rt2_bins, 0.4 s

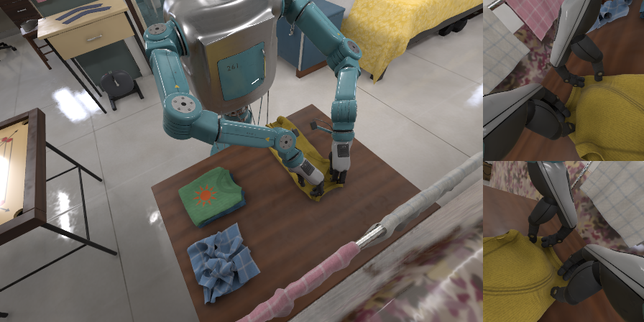R 615 -43 738, 0 0 -100, 94 34 0, 25, tips 15 28 124, 21 67 125, 4 67 126. L 628 56 738, 1 0 -100, -85 53 -1, 12, tips 15 -34 125, 21 -61 125, 4 -61 125. Base. Camera 859 -356 1430, -55 21 -81, 51 85 -12

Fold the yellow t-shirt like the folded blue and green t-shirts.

0 128 120 128 128 128 128 180 128 128 128 128 129 129 128 128 128 128 136 128 128 128 128 217 128 128 128 128 128 128 128 128 128 128 128 128
